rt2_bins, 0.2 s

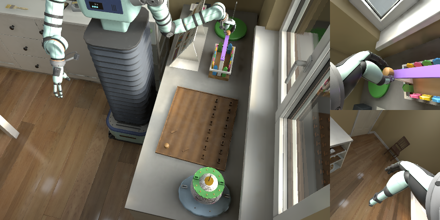R 455 -100 365, 0 0 -100, 100 0 0, 81, tips 13 -10 103, 18 89 104, 3 90 105. L -231 624 209, -1 -1 -100, 54 -84 0, 24, tips 13 -20 105, 18 -57 106, 3 -58 106. Base. Camera 1093 557 1405, -50 -14 -85, -22 98 -3

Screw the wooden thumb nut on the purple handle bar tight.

0 128 128 128 128 128 128 0 128 128 128 128 128 128 128 128 128 128 128 128 128 127 51 188 128 128 128 128 127 129 128 128 128 128 128 128
